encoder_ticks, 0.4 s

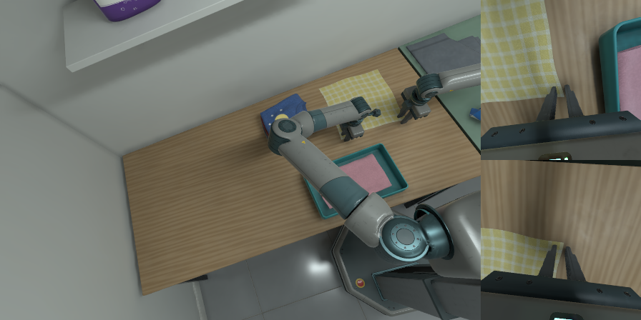R joints 80 35 -102 108 -107 75 -13, 561 -148 13, 5 1 -100, -100 0 -5, 22. L joints 86 28 -111 107 76 -69 -8, 560 113 13, 5 0 -100, -100 0 -5, 21. Torso joints 721. Base. Camera 74 494 1207, 40 9 -91, -24 -95 -20
2957,2442,886,3276,831,2898,1898,22,3029,2370,784,3260,2918,1263,1954,21,721,0,0,2048

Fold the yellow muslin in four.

2956,2439,887,3263,835,2895,1887,15,3027,2367,785,3246,2923,1265,1942,15,721,0,0,2048
